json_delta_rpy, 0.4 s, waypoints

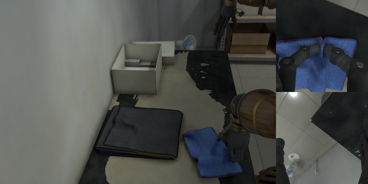R 699 -237 889, 0 0 -100, 0 100 0, 126, tips 0 -75 145, 23 74 147, 0 74 147, -23 74 147. L 152 375 764, 2 -1 -100, -86 51 -2, 3, tips 0 12 144, 23 -83 142, 0 -9 146, -23 -84 142. Camera -187 958 1511, 69 -43 -58, -58 -81 -8

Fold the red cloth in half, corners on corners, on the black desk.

{"right": {"position": {"x": -0.1, "y": 0.1, "z": -0.3}}, "left": {"position": {"x": 0.6, "y": 0.1, "z": -0.2}, "rotation": {"roll": -0.1, "pitch": 0.1, "yaw": 0.0}, "grip": 0.38, "thumb": {"thumb_x": 0.0, "thumb_y": 21.8, "thumb_z": 0.5}, "index": {"index_x": 0.0, "index_y": -19.4, "index_z": -13.1}, "middle": {"middle_x": 0.0, "middle_y": -22.7, "middle_z": 0.6}, "ring": {"ring_x": 0.0, "ring_y": -19.3, "ring_z": -12.7}}}
